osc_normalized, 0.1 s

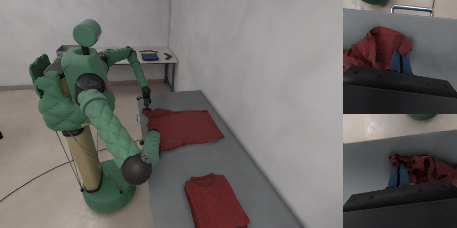R 429 -297 815, 0 1 -100, -13 99 1, 4. L 440 312 814, 1 0 -100, 14 99 0, 4. Base. Camera 317 -1151 1814, 21 79 -58, 98 -21 5

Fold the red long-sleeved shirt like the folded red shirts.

[0.008, -0.028, 0.040, 0.000, 0.000, 0.000, 0.95, 0.005, 0.028, 0.039, 0.000, 0.000, 0.000, 0.96, 0.000, 0.000, 0.000]
